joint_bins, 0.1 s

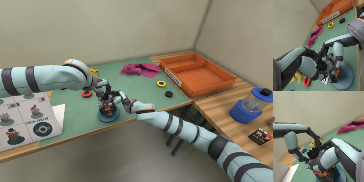R joints 50 28 -48 102 22 -38 127, 546 87 116, 10 96 -26, 99 -10 0, 28, tips 12 11 104, 13 67 106, 5 37 61. L joints 96 60 -80 109 84 -68 75, 548 93 133, -1 0 -100, -91 41 1, 40, tips 13 -13 104, 20 -65 105, 5 -65 105. Torso joints 203. Base. Camera 174 -9 508, 72 -8 -69, -10 -100 2

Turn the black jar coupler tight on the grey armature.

128 128 128 128 128 128 128 79 128 128 128 128 128 128 128 128 128 137 119 120 125 137 101 179 127 128 128 128 128 128 128 128 128 128 128 128 128 128
